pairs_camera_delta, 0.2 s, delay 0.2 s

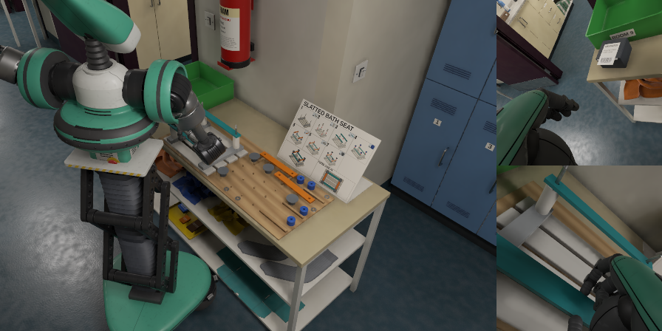R -276 -125 1861, -2 77 63, 74 -41 53, 15, tips 18 26 106, 18 67 108, 6 45 62, -10 42 56, -22 41 51. L -768 -309 1719, -1 77 64, -17 63 -76, 96, tips 15 12 123, 21 -106 124, 4 -106 125, -13 -107 122, -28 -104 102. Base. Camera 1220, 2 -76 -65

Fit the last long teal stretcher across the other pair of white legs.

R: position x=+0 y=+0 z=+0 rotation rx=+0.1 ry=+0.0 rz=+0.0 grip=+7 thumb thumb_x=-1 thumb_y=-6 thumb_z=+0 index index_x=-1 index_y=+6 index_z=+0 middle middle_x=+0 middle_y=+0 middle_z=+1 ring ring_x=+0 ring_y=+0 ring_z=+1 little little_x=+0 little_y=+0 little_z=+0 | L: position x=+0 y=+0 z=+0 | base forward=+0 left=+0 turn_left=+0.0
